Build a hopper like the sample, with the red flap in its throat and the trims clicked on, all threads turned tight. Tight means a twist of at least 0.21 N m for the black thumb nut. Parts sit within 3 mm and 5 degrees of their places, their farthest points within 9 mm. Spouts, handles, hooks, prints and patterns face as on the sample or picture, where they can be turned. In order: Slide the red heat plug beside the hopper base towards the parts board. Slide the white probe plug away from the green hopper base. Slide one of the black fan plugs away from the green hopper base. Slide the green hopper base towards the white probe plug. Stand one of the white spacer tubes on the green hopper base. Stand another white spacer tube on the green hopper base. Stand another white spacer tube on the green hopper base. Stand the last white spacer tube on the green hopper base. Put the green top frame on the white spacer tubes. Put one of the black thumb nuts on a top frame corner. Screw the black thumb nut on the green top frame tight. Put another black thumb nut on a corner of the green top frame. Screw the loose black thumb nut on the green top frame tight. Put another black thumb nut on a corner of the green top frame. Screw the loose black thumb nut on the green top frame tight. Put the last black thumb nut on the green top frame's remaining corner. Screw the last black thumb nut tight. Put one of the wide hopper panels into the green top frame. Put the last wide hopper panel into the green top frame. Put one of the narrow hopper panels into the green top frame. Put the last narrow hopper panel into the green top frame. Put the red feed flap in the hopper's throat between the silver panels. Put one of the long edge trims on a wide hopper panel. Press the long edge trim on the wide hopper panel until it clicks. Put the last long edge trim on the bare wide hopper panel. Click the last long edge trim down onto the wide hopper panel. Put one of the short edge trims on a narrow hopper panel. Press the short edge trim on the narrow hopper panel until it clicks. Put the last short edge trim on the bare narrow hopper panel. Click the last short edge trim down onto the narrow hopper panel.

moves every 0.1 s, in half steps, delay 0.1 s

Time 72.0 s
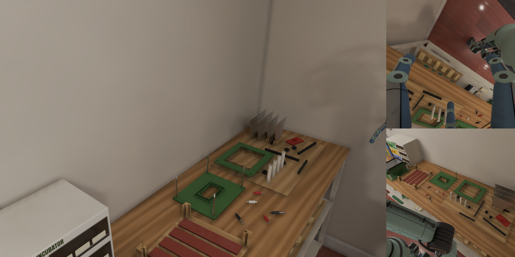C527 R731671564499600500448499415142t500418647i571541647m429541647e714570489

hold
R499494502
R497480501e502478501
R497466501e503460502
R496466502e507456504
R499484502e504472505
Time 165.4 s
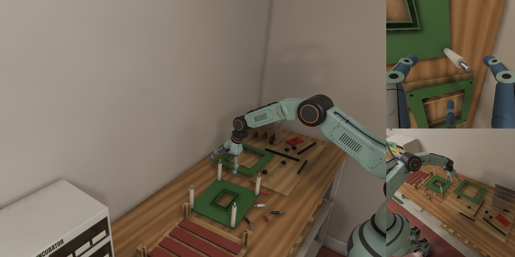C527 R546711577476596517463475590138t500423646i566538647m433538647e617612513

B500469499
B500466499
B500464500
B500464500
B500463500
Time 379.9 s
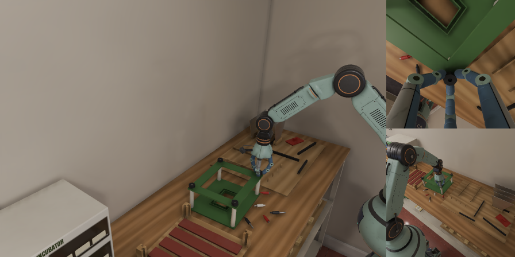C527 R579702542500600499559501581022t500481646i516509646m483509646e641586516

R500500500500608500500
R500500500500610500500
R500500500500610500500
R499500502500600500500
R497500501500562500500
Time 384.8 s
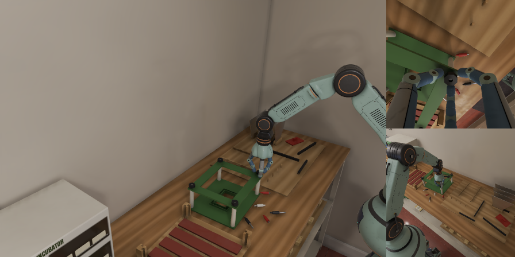C527 R579702542500600499579499438034t500475646i521512646m479513647e641585516

Rt500504500i496498500m504497500
hold
Rt500504500m504497500
Rt500504500i496498500m504497500
Rt500504501m501500500
Rt500499500i500499500m502499499
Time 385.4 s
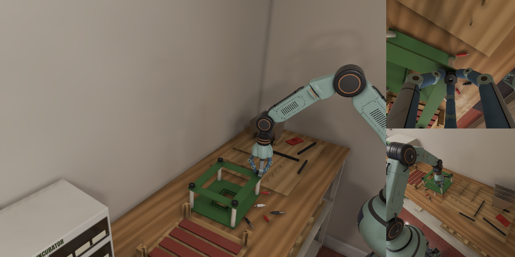C527 R579702542500600499579499438024t500481647i517510647m482511647e641585515

Rt500503498i495497497m507496496
Rt500507496i491495495m512493494
R500500500500524500500
R500498500500568500500m510494495
R500498500500598500500
R500500500500608500500i490497496m510493495
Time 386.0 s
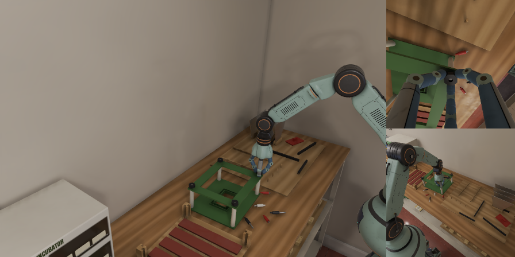C527 R579702542500600499554499416022t500481646i517509646m484510646e641585515

R500498500500610500500t500508497i489496495m511492494
R500498500500610500500t500509496i487495494m512491493
R500500500500610500500m513491493
R500498500500610500500t500509496i486495494
R499498502500610500500
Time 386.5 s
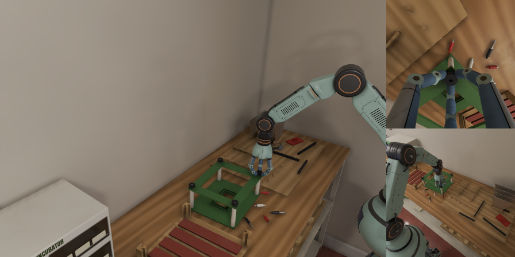C527 R579702542500600499456499410021t500482646i517509646m484510646e641585515

R499500502500610500500
R499498502500608500500
R499498502500610500500
R499500502500608500500
R499500502500610500500i485496493m512490494
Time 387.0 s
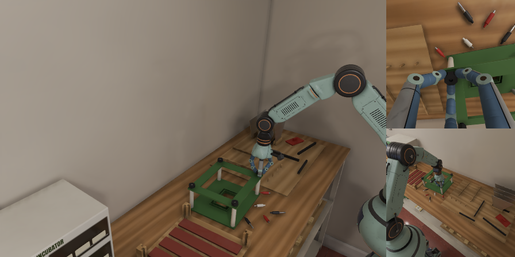C527 R579702542500600500400500493021t500482646i517509646m484510646e641585515

R499498502500610500500
R499498502500610500500
R499500502500610500500
R501500503500610500500
R501498503500608500500
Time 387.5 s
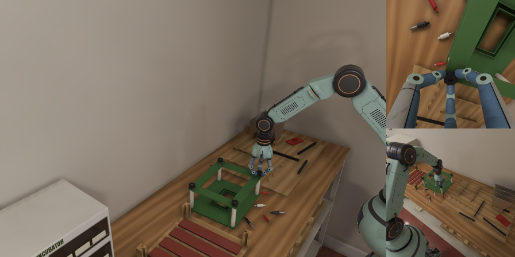C527 R579702542501600499443501582021t500481646i517509646m484509647e641586515

R501500503500610500500
R501500503500610500500
R502498501500610500500
R502500501502610501500
R502500501502610501500
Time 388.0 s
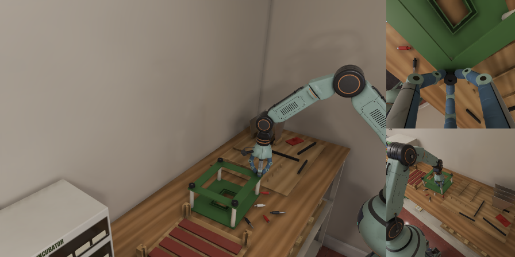C527 R579702542500600499541501591021t500481646i516508646m484509647e641586516

R502498501500610500500
R502500501500608500500
R500500500500608500500i487497494
R500498500500610500500
R500500500500584500500
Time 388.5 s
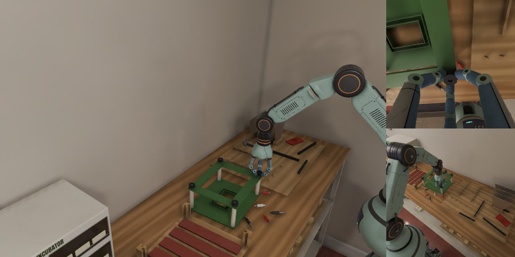C527 R579702542500600499599500511021t500481646i516509646m483509647e641586516

R500500500500540500500
R500498500500510500500t500508497i489497496m511492494
Rt500507497i492498497m509494495
hold
R500500500t500503498i495499498m505497497
Rt500500499i499500500m500499500
Rt500498500i502501500m498501500
Rt500496500i503502500m497502500
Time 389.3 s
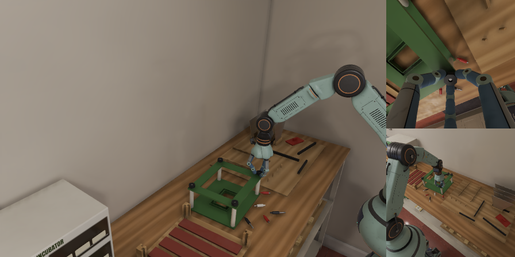C527 R579702542500600499599500483025t500480646i517510646m481510647e641586516

Ri503502500
Rm497502500
Ri502501500
Rt500499501m499501500
R500500500500476500500
R500500500500432500500
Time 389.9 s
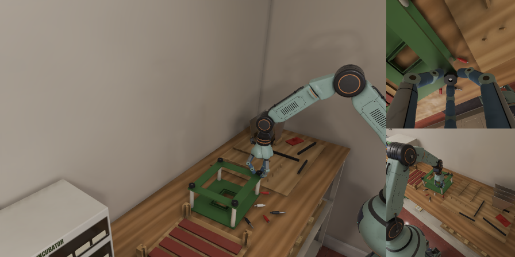C527 R579702542500600499599500485033t500476646i520512646m478512647e641586516

R500500500500402500500t500499500i501501500
R500500500500392500500
R500500500500392500500
R500500500500390500500
R500500500499392502500
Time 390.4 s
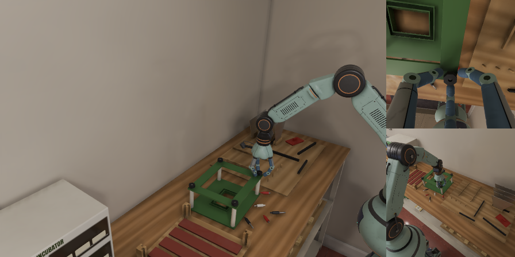C527 R579702542500600499571500571034t500475647i521513646m478512647e641586516

R500500500499390502500
R500500500500390500500
R500500500500392500500
R500500500500394500500
R500500500500392500500
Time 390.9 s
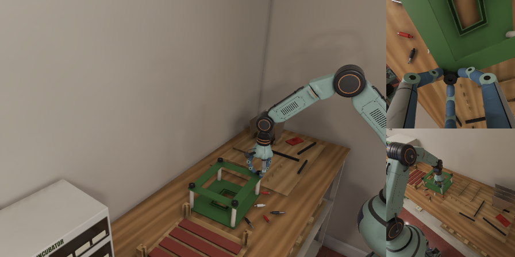C527 R579702542500600499475501597034t500475647i522513646m478512647e641586516

R500500500500390500500
R500500500500392500500
R500500500500392500500
R500500500500392500500
R500500500500390500500
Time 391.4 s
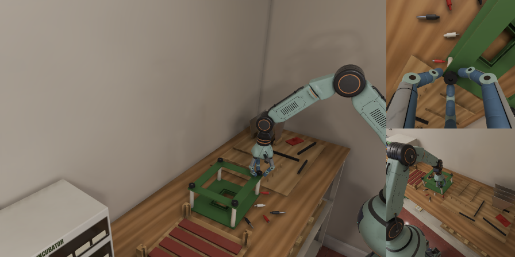C527 R579702542500600499404500528034t500475647i522513646m478512647e641586516

R500500500500390500500
R500500500500392500500
R500500500500392500500
R500500500500392500500
R500500500500390500500
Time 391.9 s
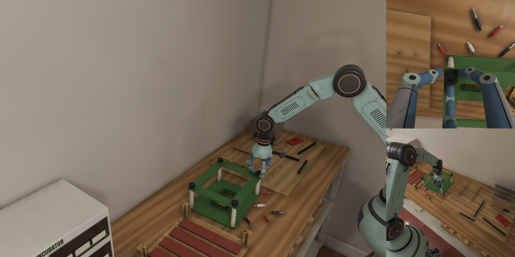C527 R579702542500600499427499432034t500475647i522513646m478512647e641586516

R500500500502392501500
R500500500502390501500
R500500500500392500500
R500500500500392500500
R500500500500390500500
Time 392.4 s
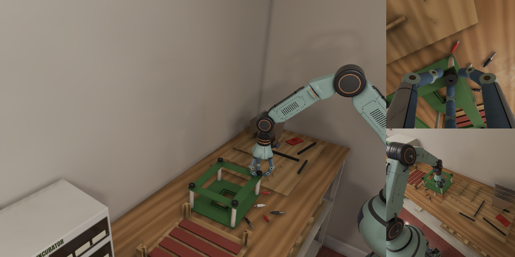C527 R579702542500600499521499402034t500475647i522513646m478512647e641585515

R501500498500390500500
R500500500500414500500
R500500500500460500500
R500500500500490500500
hold
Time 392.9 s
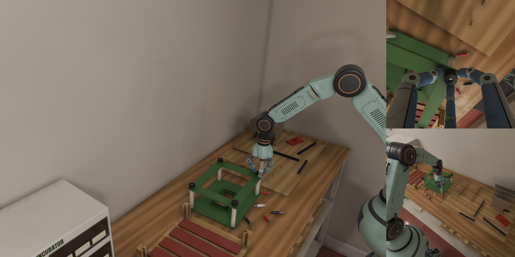C527 R579702542500600499579500439034t500475647i522513646m478512647e641585515

hold
Rt500505500i496498500m505497500
hold
Rt500505500i496498500m505497500
Rt500505500i496497500
Rt500505500m501500499
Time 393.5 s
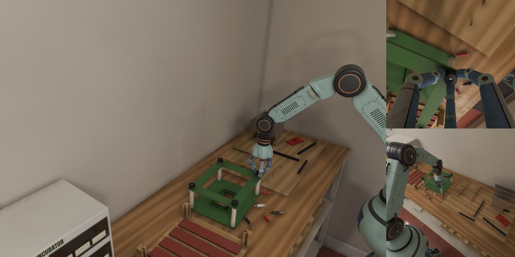C527 R579702542500600499579500439025t500480647i517510647m482510647e641585515

Rt500501500i500499500m503499499
Rt500505497i495497497m509495496
Rt500509496i490494495m514492494
R500500500500524500500t500510495i488493494m514492493
R502500501500568500500
R502500501500600500500
R502500501500608500500t500510496i487494494m513492493
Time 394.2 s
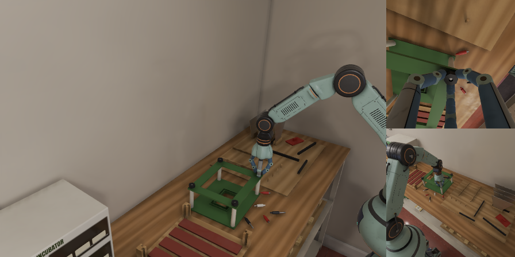C527 R579702542500600499554500416022t500482646i517509646m484509647e641585515

R500500500500610500500t500511495i487493493m514491492
R500500500500608500500
R500500500500610500500
R500498500500610500500
R500498500498608499500
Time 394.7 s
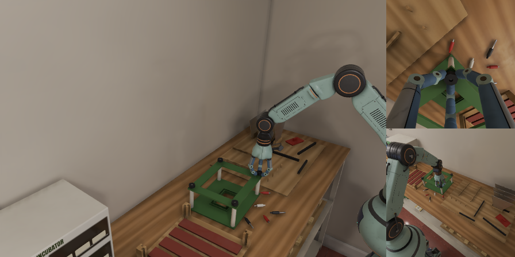C527 R579702542500600500455500411021t500482646i517509646m484509647e641585515

R500500500498610499500
R500500500500610500500
R500498500500608500500
R500498500500608500500
R500500500500610500500
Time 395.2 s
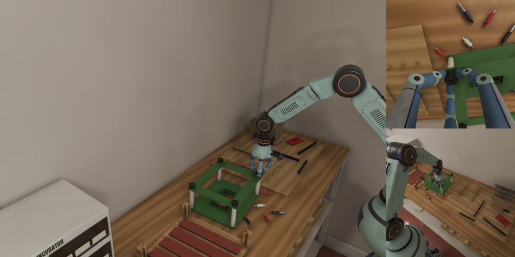C527 R579702542500600499400500493021t500482646i517509646m484509646e641586516

R500500500500610500500
R500500500500610500500i486494493m513492493
R500500500500608500500
R500498500500608500500
R499498502500608500500
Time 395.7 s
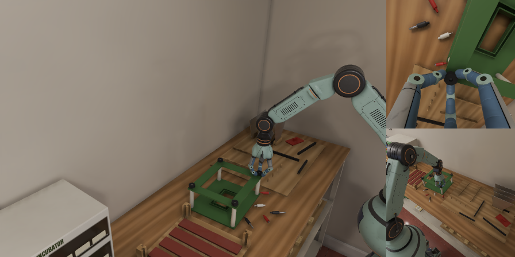C527 R579702542500600499443501582021t500482646i517509646m484509646e641586516

R499500502500608500500
R499500502502610501500
R499500502502610501500
R499498502500610500500
R499498502500610500500
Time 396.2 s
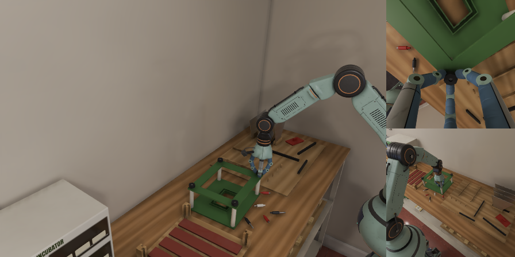C527 R579702542500600499541501591021t500481646i516509646m484509646e641586516

R499500502500610500500
R499500502500610500500
R499500502500610500500
R502500501500610500500
R502498501500582500500
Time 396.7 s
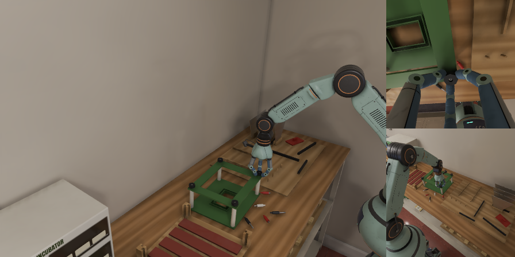C527 R579702542500600499599500511021t500482646i516510646m483509647e641586516

R502498501500542500500
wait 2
Rt500508496i490495495m511494495
Rt500503499i497498499m504498499
Rt500499500i501501500m499501500
R500500500t500497500i503502500m497502500
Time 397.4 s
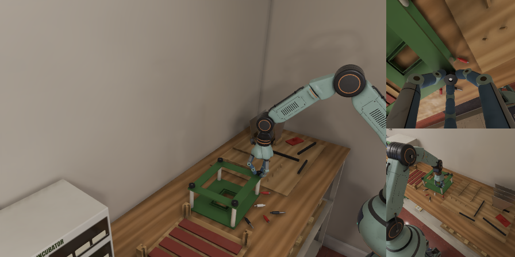C527 R579702542499600499599500483024t500480647i517510646m482509647e641585516

Rt500496500i504502500m496502500
Ri503502500
Rt500498500m498502500
Rt500499500
R500500500500494500500t500499500i501500500
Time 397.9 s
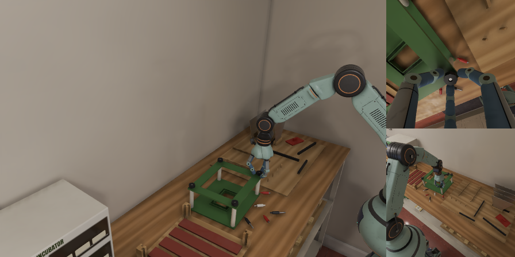C527 R579702542499600499599500483032t500476647i521512646m478512647e641585516

R500500500500456500500t500499500
R500500500500416500500
R500500500500398500500
R500500500500396500500
R500500500500396500500
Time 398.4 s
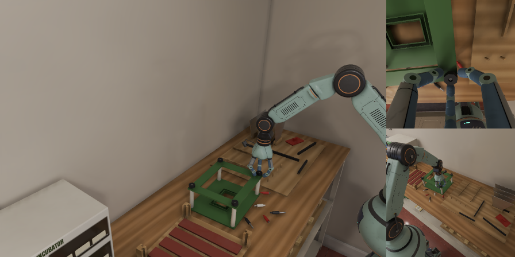C527 R579702542500600499585501552034t500475647i521512646m478512647e641586516

R500500500500394500500
R500500500500394500500
R500500500500394500500
R500500500500394500500
R500500500500396500500
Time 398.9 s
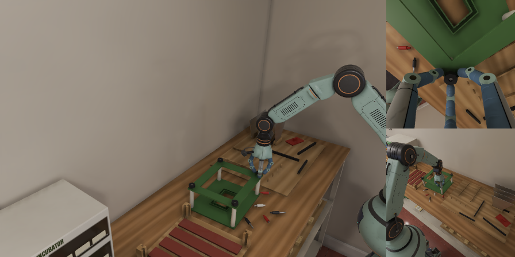C527 R579702542500600499501501600034t500475647i521512646m478512647e641586516

R500500500500396500500
R500500500500394500500
R500500500500394500500
R500500500500396500500
R500500500500394500500
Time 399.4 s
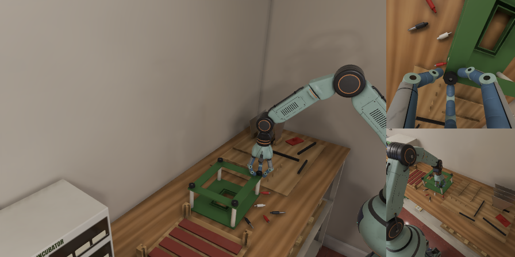C527 R579702542500600500416500555034t500475647i521512646m478512647e641586515

R500500500500396500500
R500500500500394500500
R500500500500396500500
R500500500500394500500
R500500500500396500500
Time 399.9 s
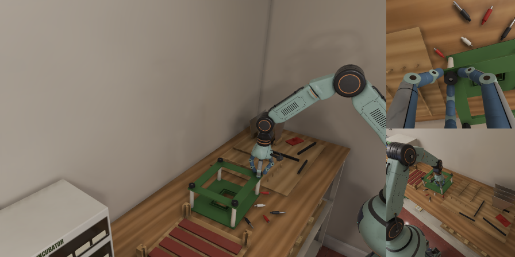C527 R579702542500600499408500460034t500475647i521512646m478512647e641585515

R500500500500394500500
R500500500501394498500
R500500500501394498500
R501500498500402500500
R500500500499438502500
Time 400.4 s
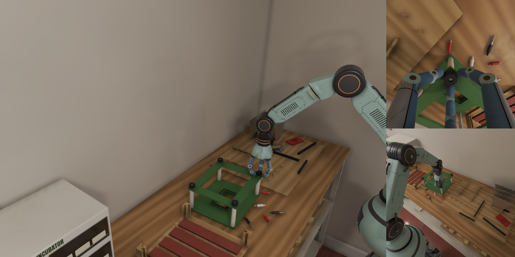C527 R579702542500600499482500402034t500475647i521512646m478512647e641586515

hold
R500500500500498500500
hold
Rt500505500i496498501m505497500
hold
Rt500505500i496498500m505497500
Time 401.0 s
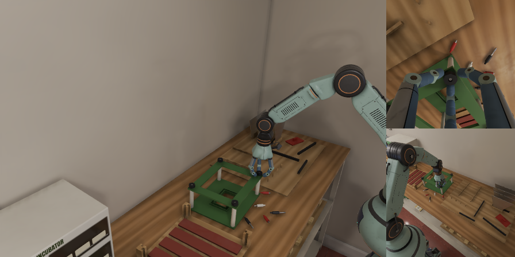C527 R579702542500600499491499400027t500479647i519511647m481511647e641585515

Rt500505500i495497500
Rt500501500i495497500m501500499
Rt500503498i496498498m505497497
Rt500509496i490494494m513493494
Rt500512495i486492492m517490492
R500500500500506500500t500512495
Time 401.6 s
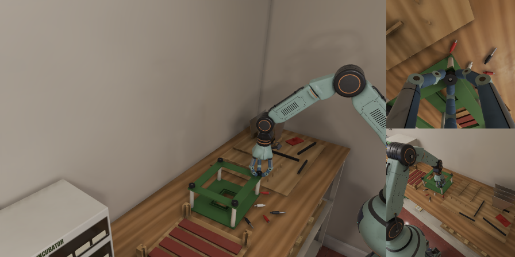C527 R579702542500600499491499400022t500481647i516509647m483510647e641586515

R500498500500542500500m515491493
R500498500500580500500
R500500500500598500500
R500500500500602500500i486492492m515490492
R500500500500600500500t500513494i484491491m516489491
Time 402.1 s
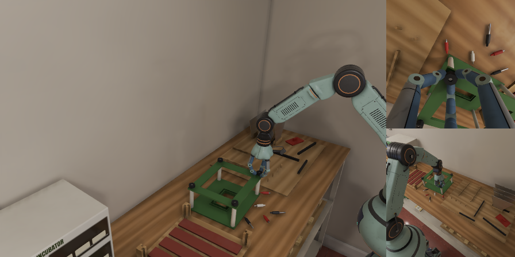C527 R579702542500600500429500429021t500481647i516509647m484510647e641586515

R500500500500600500500t500515493i482490489m518488489
R503500499500600500500t500516492i481490488m519487488
R503498499498602499500i481490489
R500498500498600499500
R500500500500600500500
